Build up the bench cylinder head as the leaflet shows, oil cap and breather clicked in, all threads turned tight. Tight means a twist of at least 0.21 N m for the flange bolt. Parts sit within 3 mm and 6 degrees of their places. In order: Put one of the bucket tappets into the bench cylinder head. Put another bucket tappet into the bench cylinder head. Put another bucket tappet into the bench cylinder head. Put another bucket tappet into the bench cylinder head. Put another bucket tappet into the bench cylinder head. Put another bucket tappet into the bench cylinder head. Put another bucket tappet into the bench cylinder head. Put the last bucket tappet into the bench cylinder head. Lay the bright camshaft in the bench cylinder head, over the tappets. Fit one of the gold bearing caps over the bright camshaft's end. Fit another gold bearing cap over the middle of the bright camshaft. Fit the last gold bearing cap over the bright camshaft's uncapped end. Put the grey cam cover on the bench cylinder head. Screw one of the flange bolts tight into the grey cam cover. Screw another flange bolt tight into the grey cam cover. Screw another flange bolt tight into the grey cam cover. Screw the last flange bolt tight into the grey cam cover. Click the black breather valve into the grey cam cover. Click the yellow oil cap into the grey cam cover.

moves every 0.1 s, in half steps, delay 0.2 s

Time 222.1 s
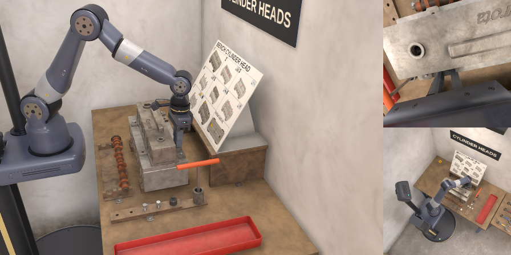C530 R486669517491600498448497585018e422563527

R498498499510390503500
R498500499510390503500
R498500499510388503500
R498498499510390503500
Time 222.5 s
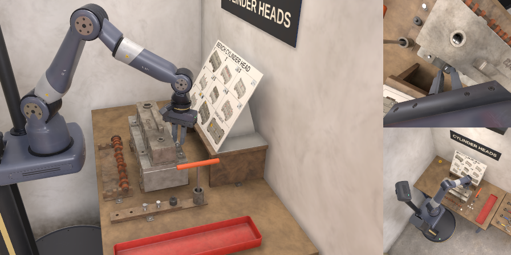C530 R487669517491600497402492518018e422563527

R498498499510390503500
R498498499510390503500
R498500499510390503500
R498500499510388503500
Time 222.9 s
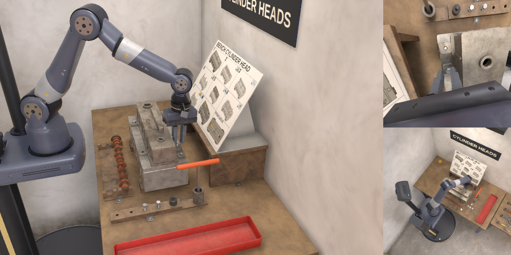C530 R487669517491600497422491438018e422563527

R498500499510388503500
R497498501510390503500
R497498501510388503500
R498498499510388503500
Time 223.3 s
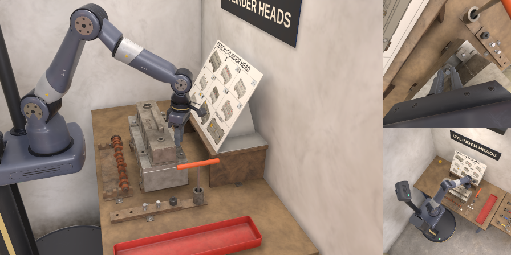C530 R487669517491600497494497400018e422563527

R500500500510390503500
R500500500510388503500
R498498499510388503500
R498498499510388503500
